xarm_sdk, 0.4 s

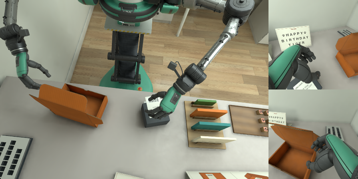R 493 -322 1051, 10 61 -78, 99 -15 1, 40, tips 15 20 124, 21 75 125, 4 74 125, -13 74 122, -27 77 109. L 558 145 1050, -9 -61 -78, -99 14 0, 39, tips 15 -20 124, 21 -74 125, 4 -74 125, -13 -75 121, -28 -77 110. Base. Camera 815 67 1689, -45 1 -89, -9 99 6
right.set_servo_cartesian([493.4, -322.5, 1051.3, 179.5, -38.4, 81.7])
right.set_gripper_position(352)
right.move_thumb(14.8, 19.5, 124.4)
right.move_index(21.0, 74.5, 125.0)
right.move_middle(4.0, 74.0, 125.0)
right.move_ring(-12.5, 74.4, 121.6)
right.move_little(-27.4, 76.6, 108.9)
left.set_servo_cartesian([557.6, 145.4, 1050.3, 179.7, -38.3, -97.7])
left.set_gripper_position(346)
left.move_thumb(14.9, -19.8, 124.2)
left.move_index(21.0, -74.0, 125.4)
left.move_middle(4.2, -73.8, 125.5)
left.move_ring(-12.6, -74.8, 121.3)
left.move_little(-27.6, -76.6, 109.7)
base.move(0.0, 0.0, 0.0)

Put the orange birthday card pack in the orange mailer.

right.set_servo_cartesian([493.4, -322.6, 1051.3, 179.5, -38.5, 81.7])
right.set_gripper_position(350)
right.move_thumb(14.8, 18.9, 124.3)
right.move_index(21.0, 74.2, 124.9)
right.move_middle(4.0, 73.8, 125.0)
right.move_ring(-12.8, 74.6, 121.4)
right.move_little(-27.3, 76.7, 108.9)
left.set_servo_cartesian([548.8, 195.3, 1048.2, 179.5, -32.2, -96.6])
left.move_thumb(15.0, -19.9, 124.2)
left.move_index(21.0, -73.9, 125.2)
left.move_middle(4.2, -74.5, 125.5)
left.move_little(-27.6, -76.7, 109.7)
base.move(-0.1, -0.5, 0.0)
